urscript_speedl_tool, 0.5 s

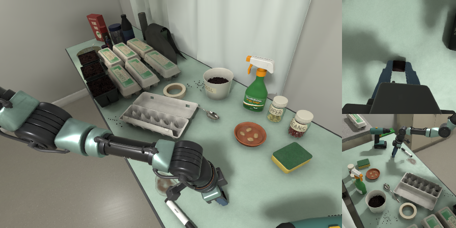R 68 535 201, 33 94 7, 20 0 -98, 25. Camera 560, -10 70 71, 99 14 0

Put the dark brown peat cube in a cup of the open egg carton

speedl(in_tool([0.025, -0.013, -0.130, 0.04, 0.00, -0.13]), a=5)
rq_move(196)
